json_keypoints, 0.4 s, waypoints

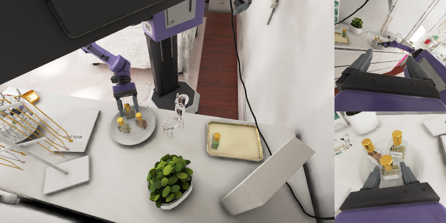R 449 -490 48, 77 -28 -57, -34 -94 0, 56. L 347 107 291, 10 -99 -7, -93 -11 35, 94. Camera 918 -541 619, -53 27 -80, 53 85 -7
{"right": {"points": [356.0, -455.8, 116.3, 461.6, -454.0, 47.9, 435.7, -525.2, 47.9]}, "left": {"points": [335.7, 226.3, 299.0, 294.3, 100.7, 310.9, 400.1, 113.6, 270.6]}}

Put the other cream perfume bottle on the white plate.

{"right": {"points": [356.8, -455.5, 115.1, 464.4, -446.8, 46.1, 433.8, -531.2, 46.3]}, "left": {"points": [335.9, 226.5, 299.1, 294.4, 100.9, 311.0, 400.3, 113.8, 270.7]}}
